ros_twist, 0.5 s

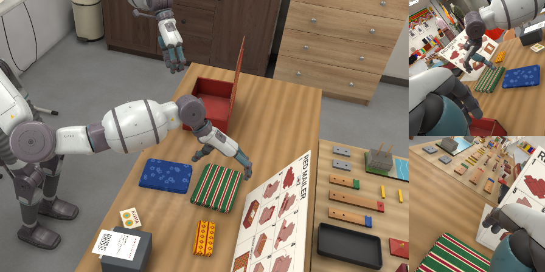R 880 -131 91, -1 0 -100, 100 -6 -1, 119, tips 21 -32 141, 30 149 141, 6 149 142. L 601 197 230, 13 -12 -98, -69 70 -17, 34, tips 21 -31 153, 30 -85 154, 5 -86 154. Base. Camera 986 -1057 1050, -14 74 -66, 97 25 8

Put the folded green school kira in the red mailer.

right_twist: {linear: {x: 0.002, y: 0.001, z: -0.033}, angular: {x: 0.00, y: 0.01, z: 0.00}}
right_gripper: {position: 0.119}
right_thumb: {thumb_x: 0.000, thumb_y: 0.000, thumb_z: 0.000}
right_index: {index_x: 0.000, index_y: 0.000, index_z: 0.000}
right_middle: {middle_x: 0.000, middle_y: 0.000, middle_z: 0.000}
left_twist: {linear: {x: 0.000, y: 0.000, z: 0.000}, angular: {x: 0.00, y: 0.00, z: 0.00}}
left_gripper: {position: 0.034}
left_thumb: {thumb_x: 0.000, thumb_y: 0.000, thumb_z: 0.000}
left_index: {index_x: 0.000, index_y: 0.000, index_z: 0.000}
left_middle: {middle_x: 0.000, middle_y: 0.000, middle_z: 0.000}
cmd_vel: {linear: {x: 0.000, y: 0.000}, angular: {z: 0.000}}
